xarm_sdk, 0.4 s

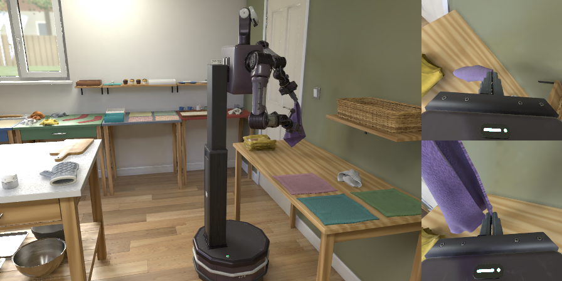R 465 35 183, 81 36 -47, 41 -91 0, 2. L 465 110 381, 61 -1 -79, 54 -72 43, 1. Base. Camera -556 -1789 676, 22 94 -27, 97 -23 0
right.set_servo_cartesian([465.3, 34.6, 182.6, 179.9, -61.9, 24.1])
right.set_gripper_position(19)
left.set_servo_cartesian([464.8, 110.3, 381.1, 151.3, -25.9, 50.4])
left.set_gripper_position(11)
base.move(0.0, 0.0, 0.0)

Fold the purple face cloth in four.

right.set_servo_cartesian([464.6, 27.2, 183.8, 176.2, -61.0, 28.8])
right.set_gripper_position(0)
left.set_servo_cartesian([464.8, 111.4, 379.6, 152.8, -27.6, 46.1])
left.set_gripper_position(0)
base.move(0.0, 0.1, 0.0)
